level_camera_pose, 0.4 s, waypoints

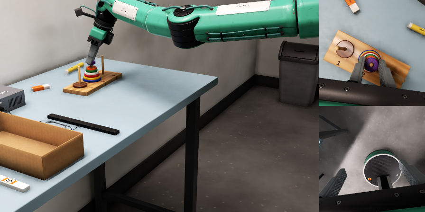R 509 194 1657, 0 100 0, 96 0 26, 110. L -239 418 1544, -38 92 5, 12 0 99, 29. Camera 510, 0 36 93, 100 0 0
R627548664500600500596500526110 L440605636462592505512500599029

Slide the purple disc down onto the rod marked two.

L440608636462592505512500599018
